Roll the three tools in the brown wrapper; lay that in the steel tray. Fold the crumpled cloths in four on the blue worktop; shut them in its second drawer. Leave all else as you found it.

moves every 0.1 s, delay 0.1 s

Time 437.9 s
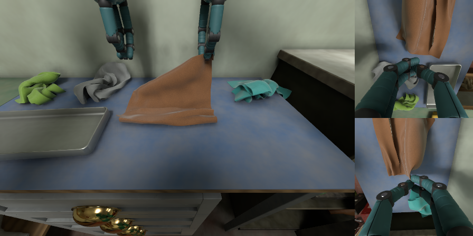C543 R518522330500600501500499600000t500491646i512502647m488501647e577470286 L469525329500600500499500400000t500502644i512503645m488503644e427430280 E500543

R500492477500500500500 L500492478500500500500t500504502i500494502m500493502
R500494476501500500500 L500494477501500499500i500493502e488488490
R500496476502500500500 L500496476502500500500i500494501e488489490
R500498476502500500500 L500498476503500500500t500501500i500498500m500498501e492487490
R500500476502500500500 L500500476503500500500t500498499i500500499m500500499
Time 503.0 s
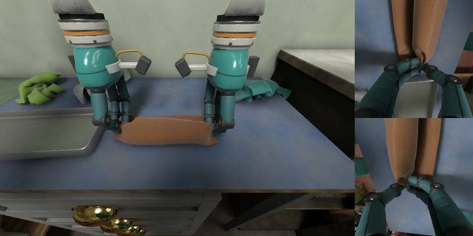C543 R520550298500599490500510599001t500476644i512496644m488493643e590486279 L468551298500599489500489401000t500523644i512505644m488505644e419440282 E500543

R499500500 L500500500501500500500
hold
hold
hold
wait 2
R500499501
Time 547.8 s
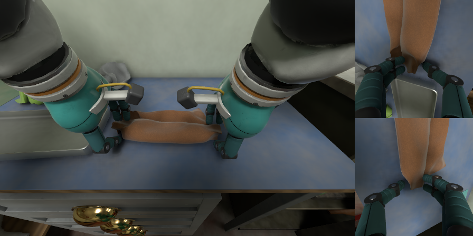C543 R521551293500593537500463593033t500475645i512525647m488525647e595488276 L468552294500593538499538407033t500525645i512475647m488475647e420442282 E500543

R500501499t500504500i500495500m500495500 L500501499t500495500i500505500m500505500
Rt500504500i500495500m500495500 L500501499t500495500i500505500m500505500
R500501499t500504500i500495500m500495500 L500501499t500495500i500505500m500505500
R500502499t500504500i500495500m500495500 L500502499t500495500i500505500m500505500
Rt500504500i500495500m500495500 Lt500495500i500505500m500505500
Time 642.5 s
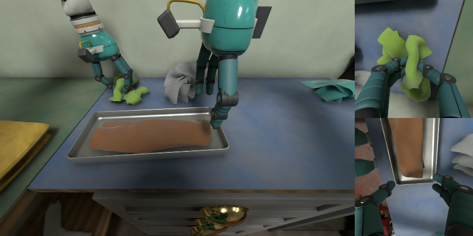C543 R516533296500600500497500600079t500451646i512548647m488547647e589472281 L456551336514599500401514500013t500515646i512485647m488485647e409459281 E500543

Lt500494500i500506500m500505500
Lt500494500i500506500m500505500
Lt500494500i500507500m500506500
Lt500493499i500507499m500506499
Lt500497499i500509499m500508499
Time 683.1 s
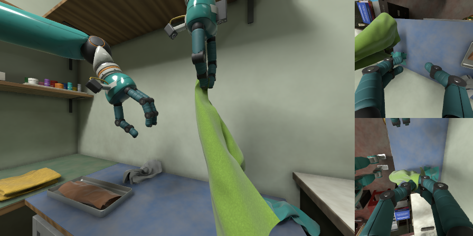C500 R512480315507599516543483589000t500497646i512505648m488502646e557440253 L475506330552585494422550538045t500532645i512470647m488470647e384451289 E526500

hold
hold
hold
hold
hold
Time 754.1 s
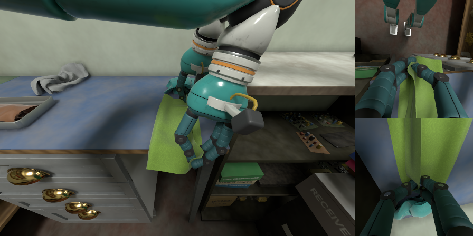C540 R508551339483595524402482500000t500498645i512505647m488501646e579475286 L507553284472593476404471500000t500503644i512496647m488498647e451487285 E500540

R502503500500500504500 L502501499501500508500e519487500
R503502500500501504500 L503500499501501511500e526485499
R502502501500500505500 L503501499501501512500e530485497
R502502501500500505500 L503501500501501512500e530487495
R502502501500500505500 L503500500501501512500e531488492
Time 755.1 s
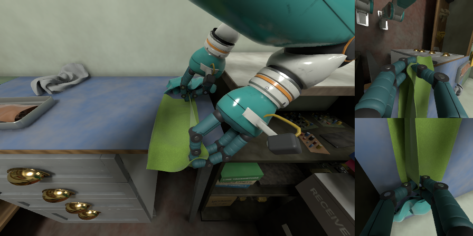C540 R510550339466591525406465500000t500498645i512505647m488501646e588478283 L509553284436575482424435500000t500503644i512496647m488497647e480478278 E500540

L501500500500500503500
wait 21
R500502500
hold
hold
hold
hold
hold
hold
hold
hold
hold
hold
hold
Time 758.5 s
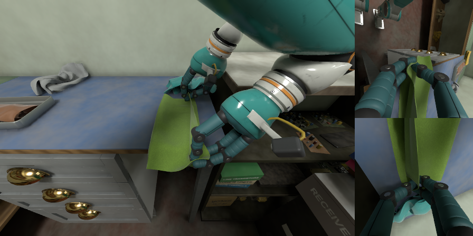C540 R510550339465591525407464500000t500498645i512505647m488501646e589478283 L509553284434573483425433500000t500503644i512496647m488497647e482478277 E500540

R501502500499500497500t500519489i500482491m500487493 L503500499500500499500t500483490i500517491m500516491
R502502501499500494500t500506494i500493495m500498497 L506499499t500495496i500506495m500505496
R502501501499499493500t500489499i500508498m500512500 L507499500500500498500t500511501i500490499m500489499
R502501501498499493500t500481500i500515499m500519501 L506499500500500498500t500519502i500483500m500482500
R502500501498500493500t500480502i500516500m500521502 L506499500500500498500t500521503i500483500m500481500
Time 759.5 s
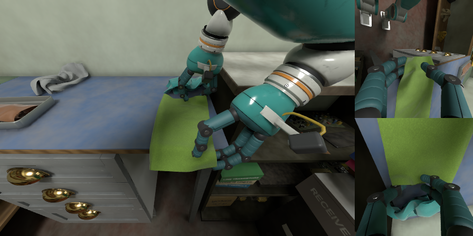C540 R513551339486597521401486500028t500477646i512521647m488522647e580474286 L515552284440578483421439500027t500523646i512479647m488478646e483477276 E500540

R504501501498500493500 L506499500500500497500
R504501500499500493500 L505499500500500497500
R505501500499500493500 L505499500500500497500
R504501500499500493500 L504500500500500497500
R502501500499500496500 L503500500
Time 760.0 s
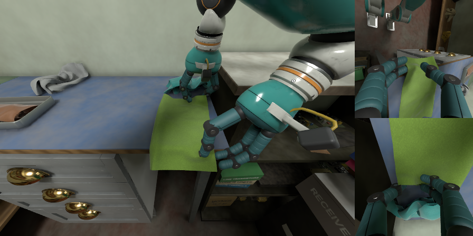C540 R515551339498598518400498500027t500478646i512521647m488521647e575473288 L518552284445582483417444500027t500522646i512479647m488479646e483476277 E500540

R501500500
hold
hold
hold
hold
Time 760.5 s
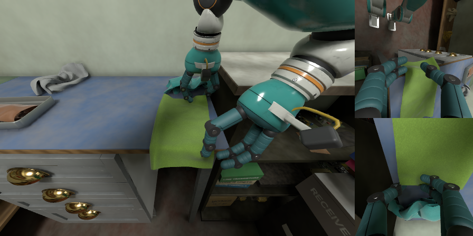C540 R516551339500599517400499500027t500478646i512521647m488521647e574473288 L518552284445582483417444500027t500522646i512479647m488479646e483477276 E500540

R500498500 L500497500501500497500
R500495500 L500493501501501494500e488486509
R500491500 L499488502502501491500
R500488499 L499485501503502488500
R500487498 L497484501503502486500
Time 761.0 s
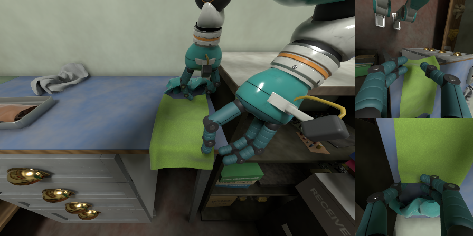C540 R516548339499598517400499500027t500478646i512521647m488521647e575472288 L518548284453587486412453499027t500522646i512479647m488479646e478472280 E500540

R499487498 L494484502503501486500
R499487498 L490485503503501487500
R499487498e500489501 L486486504503501488500
R498487498 L483487504502500488500
R497488497 L480488504502500487500
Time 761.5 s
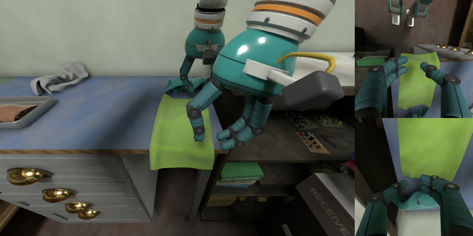C540 R515540338499598517400499500027t500478646i512521647m488521647e576466288 L513540286479597493402478499027t500522646i512479647m488479646e453461288 E500540

R496488496 L479488504502500487500
R496488496 L479488504502500488500
R496488496 L480489504502500488500
R496488496 L479489504502500488500
R496488496 L479489504502501488500e454494492
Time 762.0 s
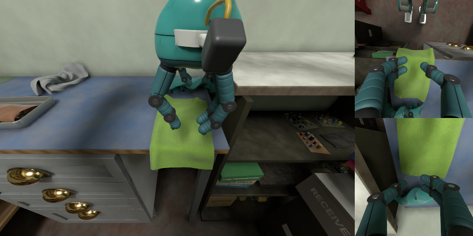C540 R513534336499598517400499500027t500478646i512521647m488521647e576463288 L502533288502600497400502499027t500522646i512479647m488479646e428459288 E500540

R496489496 L480489504502501488500
R497491497 L484491504502500491500
R498493498 L489494503501500494500
L495497501501500497500
R500499500 L499499500500500499500
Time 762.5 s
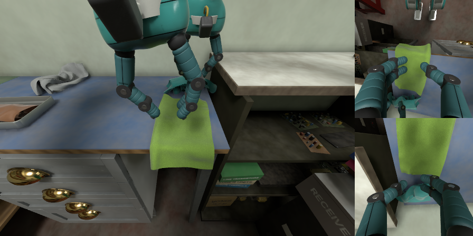C540 R512530335499598517400499500027t500478646i512521647m488521647e576460288 L495529290517599500401517500027t500522646i512479647m488479646e413457284 E500540

hold
hold
R501499496500500501500 L496500501501503500500
R502497491500500503500 L492498502501506500500
R505494485500500506500 L486496503502511499500
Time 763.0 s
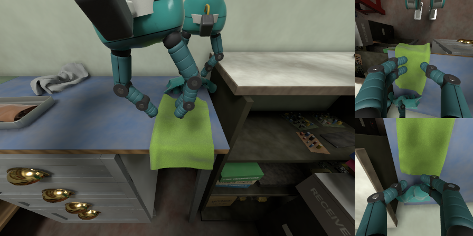C540 R512529333498598517400498500027t500478646i512521647m488521647e576460288 L494529290518598500402518503027t500522646i512479647m488479646e411457284 E500540

R506493480500500507500 L482495504503515499500
R506492478500500508500 L480495505503516499500
R506492478499500509500 L480494505503516500500
R507493478499500508500e527496488 L480494505503516500500
R506494478499500508500 L480494505503516499500
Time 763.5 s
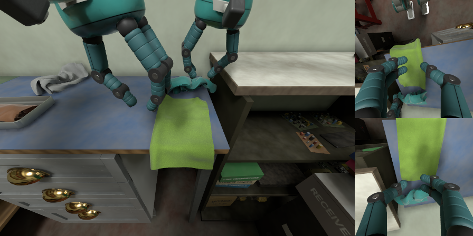C540 R515525323484597518401484500027t500478646i512521647m488521647e590459283 L485526293519598500407518531027t500522646i512479647m488479646e402456279 E500540

R506496479500501509500 L481495505503516499500
R506498479500501509500 L482496505503516500500
R507500480500502510500 L485496507504516500500
R507503481499504511500 L488497509504516500500
R507506481499504511500 L491500511503516500500
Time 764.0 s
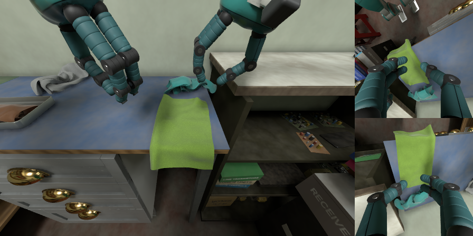C540 R518524311469593519405468503027t500478646i512521647m488521647e604460276 L475524296521598501420517558027t500522646i512479647m488479646e393455273 E500540

R507507482500504511500 L495501513503516500500
R507508481500505511500 L497502514504516500500
R507507481500505511500 L498502514504516501500e503500503
R507507481500504512500 L498502514504516501500e504499503
R507508482499504512500 L498502514503516500500
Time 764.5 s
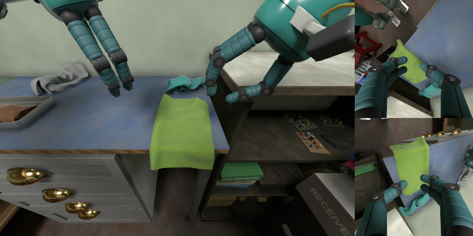C540 R521527301452585522415449511027t500478646i512521647m488521647e617465265 L473524303521598500441512580027t500522646i512479647m488479646e392456273 E500540

R507508482499504511500 L497502514503516500500
R506508482500504510500 L497503513504515500500
R505506485500504509500 L498502511503512500500
R503504490500503506500 L499501507502508500500
R502502495500501503500 L500501503501504500500
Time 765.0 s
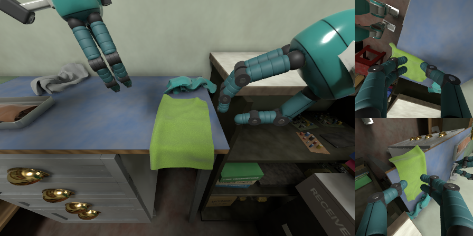C540 R524531293439575526427434517027t500478646i512521647m488521647e627469252 L472526309521598500464508593027t500522646i512479647m488479646e394458274 E500540

hold
R500500500
hold
B500500499
B500500489
B500500472
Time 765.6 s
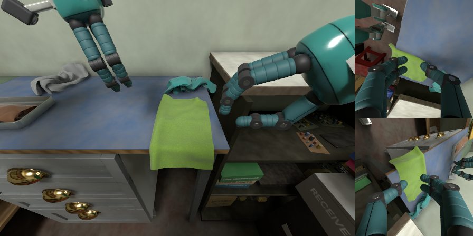C540 R524531292438574526428433517027t500478646i512521647m488521647e628470251 L472526310521598500467507594027t500522646i512479647m488479646e394458274 E500540

B500500455
B500500444
B500500442
B500500448
B500500462
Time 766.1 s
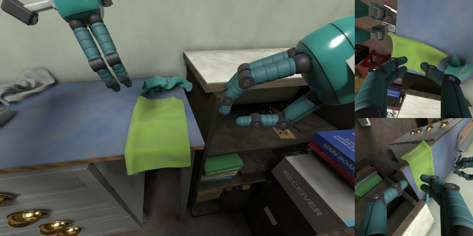C540 R528531288439574529429433521027t500478646i512521647m488521647e630469240 L476526308521598499471507595027t500522646i512479647m488479646e398458278 E500540

B500500480
hold
hold
hold
hold
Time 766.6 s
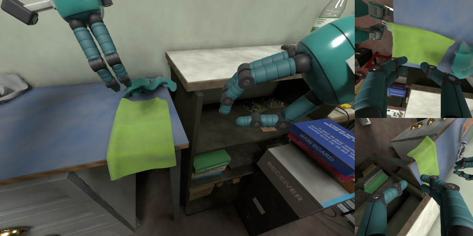C540 R524530292438574526428433517027t500478646i512521647m488521647e628469250 L471525310521598500466507594027t500522646i512479647m488479646e394457274 E500540

hold
R500502499502498501500 L501501502t500506500i500494500m500494500
R499504498505496501500 L502502504
R499508497507493502500 L503503505499501501500
R498510496510491503500 L503504507
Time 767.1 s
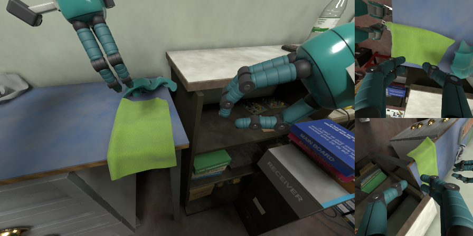C540 R524531291436572527428432511027t500478646i512521647m488521647e628470250 L472526311521598500467507594036t500527646i512474647m488474646e395458275 E500540

R498511496511490503500 L504505508500501501500
R498511496511490503500 L504506508500502501500
R498511496511490503500 L504506509
R498511496511490503500 L504506509499501501500
R498512496511489503500 L504505509499501501500
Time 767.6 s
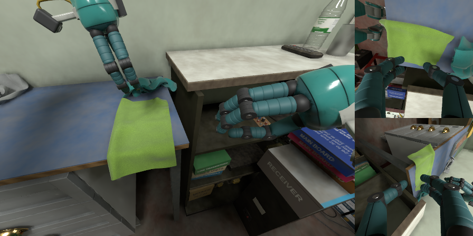C540 R523537289427563528432428484027t500478646i512521647m488521647e630474247 L474528315520598498469508595039t500528646i512473647m488473646e399460278 E500540

R498512496511489503500 L505505508
R498511497511490503500 L504505508500501500500
R498511496511490503500 L504505508499502501500
R498511496511490503500 L504505509
R498511497511490503500 L505505509500501501500
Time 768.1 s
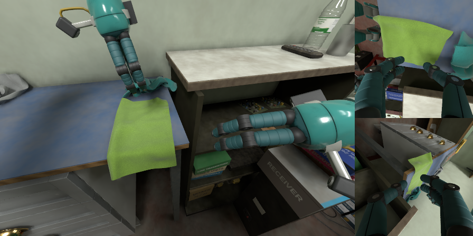C540 R521544287418552524443432454027t500478646i512521647m488521647e628475249 L477531320518598496472509595039t500528646i512473647m488473646e405462281 E500540

R498511497510490503500 L504506509500501501500
R498511496510490503500 L504505508
R497512496511490503500 L504505508499501501500
R496512496511490503500 L504505508
R495511496512493503500 L504505509500501501500
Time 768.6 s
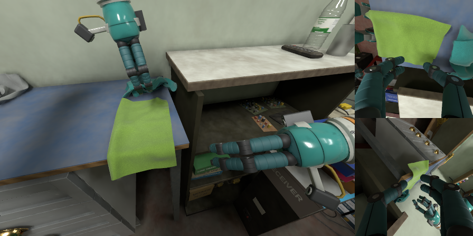C540 R520549285412543518456440433027t500478646i512521647m488521647e625475254 L479534324516598494473510596039t500528646i512473647m488473646e409464283 E500540

R493511497514496504500 L504506509500502501500
R492511496514498505500 L504506508
R492511497514499505500 L504505508499501500500
R491511497514499505500 L504505509499501501500
R491511498515498505500 L504505508
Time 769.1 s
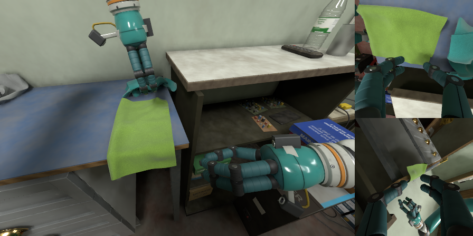C540 R516555283408531522465456417027t500478646i512521647m488521647e624489250 L481537329515599493475511596039t500528646i512473647m488473646e415467285 E500540

R491511498515498505500e493525493 L504505508500501501500
R491511497514498505500 L504505508
R491511496514498505500 L504505509499501501500
R491511497514498505500 L504505508499502501500
R493509498511499504500 L504504506
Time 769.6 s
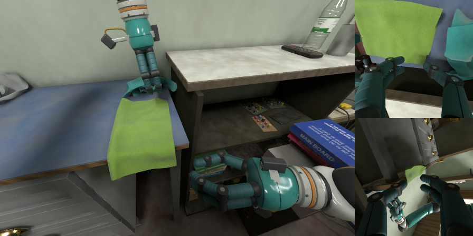C540 R510561282404515524473479406027t500478646i512521647m488521647e620506245 L483540334513599491478512597039t500528646i512473647m488473646e423469287 E500540

R495506499507500503500 L503503505
hold
R499500500501500500500
hold
R500500500
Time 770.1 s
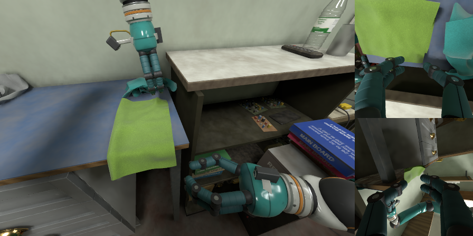C540 R509562282404511525474485405027t500478646i512521647m488521647e618509243 L484541335513599491478512597039t500528646i512473647m488473646e425470288 E500540

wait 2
R499500502 L500502501
R497501504 L500504501
R494501506 L501507501
R493501507 L502508502
R492501508 L502509502
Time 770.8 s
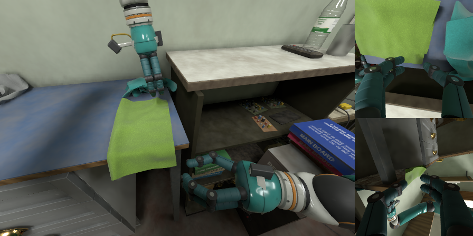C540 R507563284404511525474485405027t500478646i512521647m488521647e616510245 L484544336513599491478512597039t500528646i512473647m488473646e426472288 E500540

R491501507 L502510502e505502501
R491501506 L501510501
R491502505 L501509501
R490501505 L501509501
R490501505 L502510502
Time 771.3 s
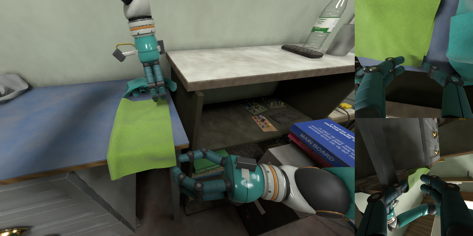C540 R502563287404511525474485405027t500478646i512521647m488521647e612512248 L485549336513599491478512597039t500528646i512473647m488473646e428474288 E500540

R490501504 L501510502
R490502502 L501509501
R492501501 L500507500
R494500501 L500505500
R497500501
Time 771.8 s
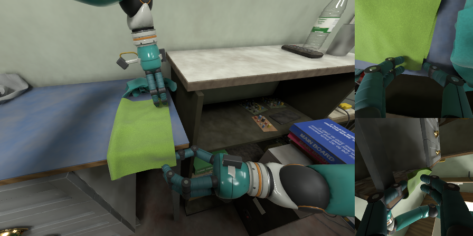C540 R497564288404511525474485405027t500478646i512521647m488521647e609514249 L485553337513599491478512597039t500528646i512473647m488473646e430476288 E500540

hold
hold
R499500499t500504500i500495500m500496500 Lt500495500i500505500m500504500
R497500499t500505500i500494500m500495500 L500501500m500505500
R497500499t500505500i500494500m500495500 Lt500495500i500506500
R497500500t500505500i500494500m500495500 L500501500t500495500i500506500m500505500
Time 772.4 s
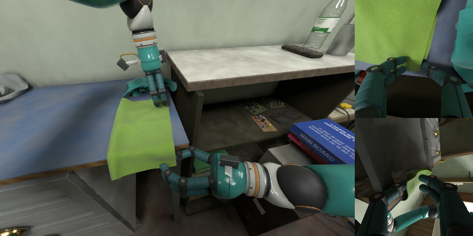C540 R496564288404511525473485405019t500481646i512517647m488518647e609515249 L486553337513599491478512597031t500524646i512477647m488476646e430476288 E500540

Rt500505500i500494500m500495500 L500501500t500495500i500506500m500505500
Rt500505500i500494500m500495500 Lt500495500i500506500m500505500
Rt500505500i500494500m500495500 Lt500495500i500506500m500505500
Rt500505500i500494500m500495500 L500501499t500495500i500506500m500505500
Rt500505500i500494500m500495500 Lt500494500i500506500m500505500
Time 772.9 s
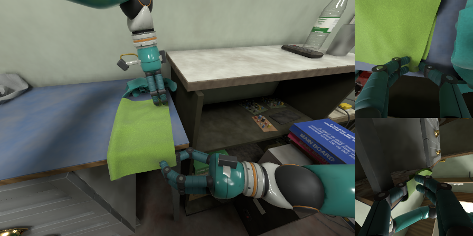C540 R495564288404511525473485405004t500489646i512509647m488511647e608516249 L486553337513599491478512597016t500518646i512485647m488483647e430477288 E500540

Rt500505500i500494499m500495500 L500502500t500494500i500506500m500505500
Rt500505500i500494499m500494500 Lt500494500i500506500m500505500
Rt500506500m500494500 Lt500494499i500506499m500505500
Rt500505499m500494499 Lt500494499i500507499m500505500
R500500500t500510495i500491496m500492496 Lt500495500i500502499m500505500
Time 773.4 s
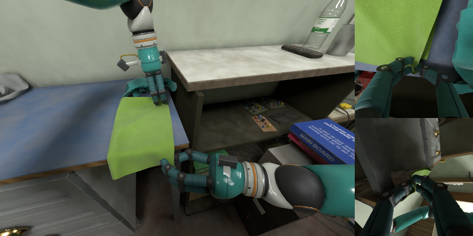C540 R495564288404511525473485405000t500493647i512505648m488505648e608516249 L486554337513599491478512597001t500509645i512492647m488490647e430477288 E500540

Rt500518491i500485493m500486493 Lt500495500m500506500
Rt500523487i500480490m500483491 Lt500494499m500507499
Lt500494500m500508499
Ri500482491 Lt500495498i500504499m500506498
Rt500521488 Lt500487494i500510496m500513494
Lt500480489i500516493m500519491
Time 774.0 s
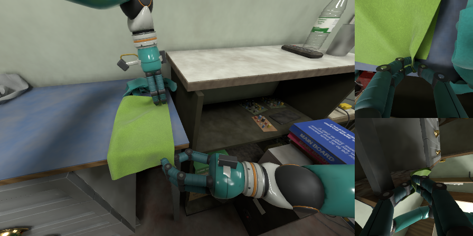C540 R495564288404511525473485405000t500494646i512503647m488504647e608516249 L486553337513599491478512597000t500506647i512491647m488491649e430477288 E500540

Lt500479488i500518492m500520490
Li500517493
R500500499 L499500501
R501496496 L499498501
R501492493 L498495501
R501488492497500501500 L497490501
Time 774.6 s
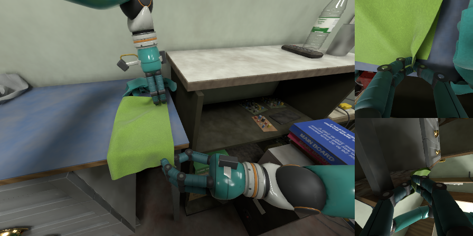C540 R496563287404511525473485405000t500494646i512503647m488504647e610515248 L485553337513599491478512597000t500504646i512493647m488493648e429476288 E500540

R500486492494500502500 L496487500501500501500t500485492i500512495m500514493
R498486493491501503500 L494486499502500503500t500484491i500513494m500516493
R498487495489501503500 L493486500503500504500t500482490i500515493m500517492
R498489496488501503500 L493485500503499504500t500480489i500516493m500519491
R497489497488501503500 L493486500503499504500
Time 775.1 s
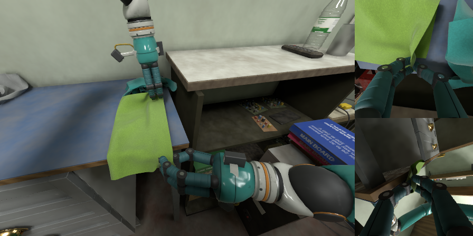C540 R495556284404511525473471408000t500494646i512503647m488504647e613512247 L483547336509599493478508597000t500504646i512493647m488493648e426471288 E500540

R497489497487501503500e502494503 L493486500504499505500
R498489497487502503500e502494503 L491486500504500505500
R498489498488502504500e502496502 L490487500503500504500
R497490497488501504500e502497501 L490489500503499504500
R497490498488501503500 L489488500
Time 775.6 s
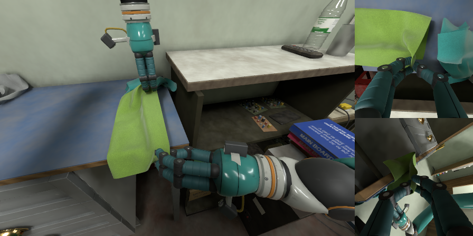C540 R494550284404510525473449418000t500494646i512503647m488503647e613510249 L479540335502600499477502597000t500504646i512492647m488493648e422466287 E500540

R498489497487501503500 L489487500e491488498
R497489497487501503500 L488489499
R495488497488501503500 L488490500
R492485497491501503500 L486490500
R488484495493501502500 L486491499
